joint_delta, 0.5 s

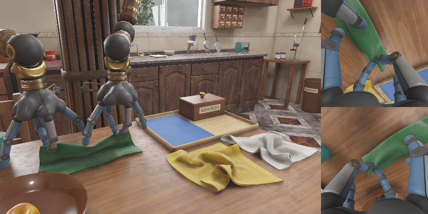R joints 85 41 -119 98 39 -77 18, 487 -305 74, -1 6 -100, 97 25 0, 3, tips 0 -13 176, 115 0 177, 0 10 174, -116 0 177. L joints 83 -18 -104 85 -15 -87 36, 486 -93 75, 1 -6 -100, -97 -25 0, 3, tips 0 13 175, 116 0 177, 0 -9 173, -116 0 177. Torso joints 608. Base. Camera 1167 -307 389, -83 47 -30, 49 87 0

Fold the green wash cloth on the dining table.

R537500450501484528503497t500506497i501500500m500491495r500500500 L430540521498537518549497t500496498i500500500m500505497r500500500 B500500500
